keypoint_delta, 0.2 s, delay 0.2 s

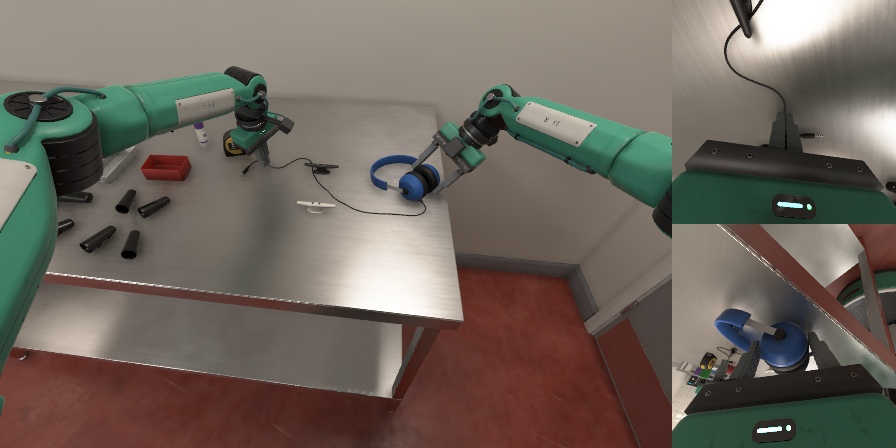R 218 511 608, -58 81 -7, 56 34 -75, 69. L -185 525 688, 1 99 14, -58 13 -81, 1. Camera 1401, 0 75 67, 100 0 0

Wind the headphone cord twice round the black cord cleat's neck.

R500500500506504493495497507 L544511517510490553507485543
